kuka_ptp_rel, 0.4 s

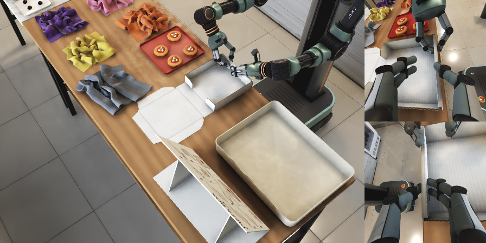R joints 22 -5 81 38 -104 13, 510 -45 836, -9 67 -74, 99 1 -11, 4, tips 0 -11 142, 12 9 143, -12 11 145. L joints 16 -2 90 52 -92 1, 532 37 884, 14 -81 -58, -97 2 -25, 34, tips 0 26 145, 12 -25 146, -12 -25 147. Torso joints 706. Base. Camera 1364 824 2133, -32 -47 -82, -81 59 -3

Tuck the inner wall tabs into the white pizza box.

R: GRIP(0.0)
L: PTP_REL {A1 -1.23, A2 1.10, A3 -5.74, A4 9.72, A5 10.31, A6 -16.46}
L: GRIP(38.2)
L: SET_thumb({thumb_x 0.0, thumb_y 1.0, thumb_z -0.1})
L: SET_index({index_x 0.0, index_y -1.5, index_z 0.1})
L: SET_middle({middle_x 0.0, middle_y -0.9, middle_z -0.1})
